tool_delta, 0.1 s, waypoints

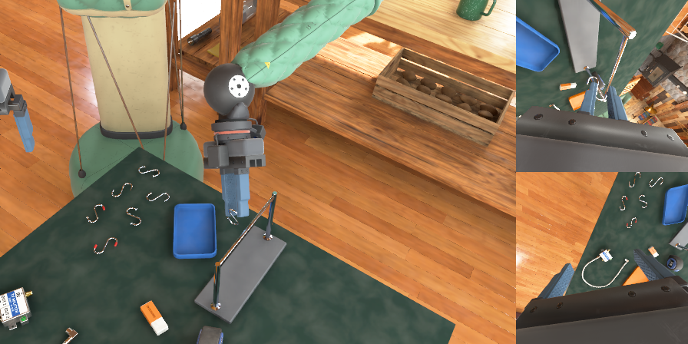R -363 552 552, 0 100 0, 99 0 12, 110. L 21 683 558, 12 72 -69, 65 -58 -49, 20. Camera 843, 6 72 69, 100 -9 0

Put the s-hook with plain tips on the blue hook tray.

R500500500500500500500 L498474494512524508494
